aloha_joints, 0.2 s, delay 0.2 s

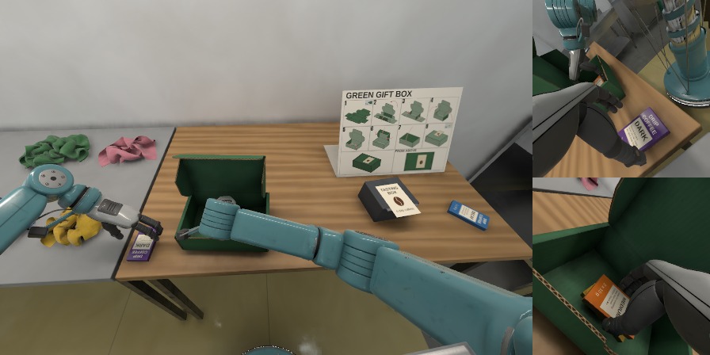R joints 48 0 -69 85 2 -89 72, 485 53 812, 0 0 -100, 100 -7 0, 53, tips 15 12 124, 21 80 125, 4 80 126. L joints 47 46 -41 76 94 -86 -84, 469 292 836, 0 0 -100, 14 99 0, 85, tips 15 3 124, 21 -97 125, 4 -97 126. Torso joints 304. Base. Head -8 47. Camera 148 -12 1359, 67 -10 -73, -15 -99 0
[0.824, 0.806, -0.708, 1.335, 1.635, -1.496, -1.467, 0.88, 0.015, 0.003, 0.124, 0.021, -0.097, 0.125, 0.004, -0.097, 0.126, 0.839, -0.008, -1.202, 1.478, 0.042, -1.545, 1.253, 0.55, 0.015, 0.012, 0.124, 0.021, 0.080, 0.125, 0.004, 0.080, 0.126, 0.304, 0.000, 0.000, 0.000, -0.148, 0.820]

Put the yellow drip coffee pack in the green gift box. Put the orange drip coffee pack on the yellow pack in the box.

[0.810, 0.768, -0.720, 1.243, 1.615, -1.474, -1.550, 0.77, 0.015, -0.002, 0.124, 0.021, -0.091, 0.125, 0.004, -0.093, 0.126, 0.839, -0.007, -1.202, 1.479, 0.042, -1.545, 1.253, 0.54, 0.015, 0.011, 0.124, 0.021, 0.080, 0.125, 0.004, 0.080, 0.126, 0.304, 0.000, 0.000, 0.000, -0.147, 0.820]
